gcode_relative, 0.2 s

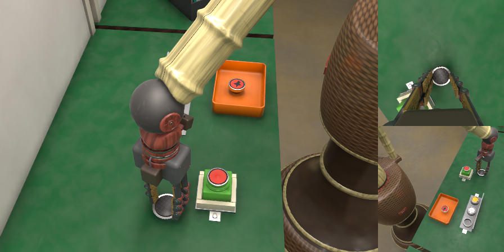R 410 572 33, 1 0 -100, 100 -5 1, 47. Camera 189 922 738, 28 -59 -76, -91 -42 -1

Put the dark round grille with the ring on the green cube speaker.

G91 G1 X0.8 Y-0.4 Z9.7 A0.0 B0.0 C0.0 S41.2
